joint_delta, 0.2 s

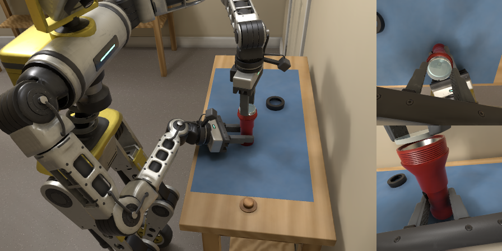R joints 29 9 -82 99 -40 -59 -104, 422 124 30, 87 43 -26, 44 -90 0, 34. L joints 98 36 -100 106 95 -84 60, 420 124 135, 0 0 -100, -15 -99 0, 43. Torso joints 429. Base. Camera 519 -628 725, -26 71 -65, 96 27 -8

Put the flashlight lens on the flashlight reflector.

R500500500500500500500466 L498500499500498501501490 B500500500
